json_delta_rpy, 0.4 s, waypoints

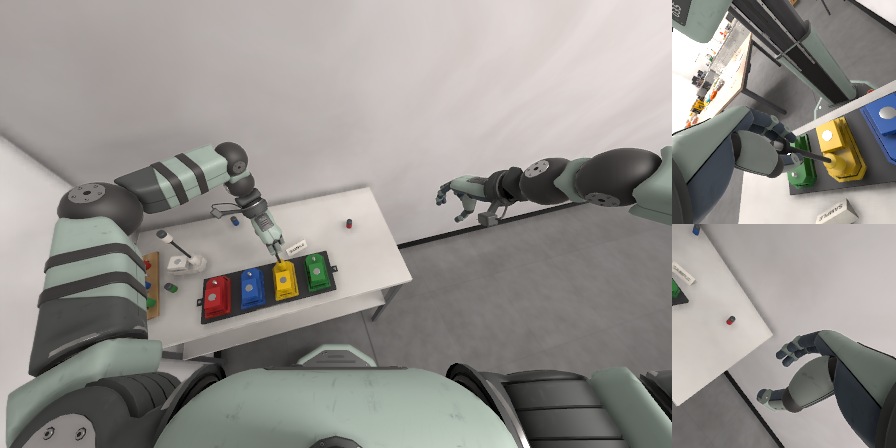R 450 -271 1131, 0 1 -100, 91 42 0, 43, tips 13 11 104, 20 67 106, 6 67 105, -8 34 55. L 427 180 985, 0 0 -100, 78 63 0, 12, tips 13 -27 105, 20 -53 105, 5 -51 105, -8 -34 55. Base. Head 0 56. Camera 126 -1 1552, 56 0 -83, 0 -100 0

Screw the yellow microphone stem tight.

{"right": {"position": {"x": -0.1, "y": -0.2, "z": 0.0}, "thumb": {"thumb_x": 0.2, "thumb_y": -0.1, "thumb_z": -0.1}, "index": {"index_x": 0.1, "index_y": 0.2, "index_z": 0.0}, "middle": {"middle_x": 0.0, "middle_y": 0.1, "middle_z": 0.0}, "ring": {"ring_x": 0.0, "ring_y": 0.0, "ring_z": 0.1}}, "left": {"position": {"x": 0.0, "y": -0.1, "z": 0.0}, "grip": 0.00, "thumb": {"thumb_x": 0.0, "thumb_y": -5.1, "thumb_z": -0.4}, "index": {"index_x": 0.0, "index_y": 6.8, "index_z": 0.1}, "middle": {"middle_x": 0.0, "middle_y": 7.9, "middle_z": 0.1}, "ring": {"ring_x": 0.0, "ring_y": 0.0, "ring_z": -0.1}}, "base": {"forward": 0.0, "left": 0.1, "turn_left": 0.0}}
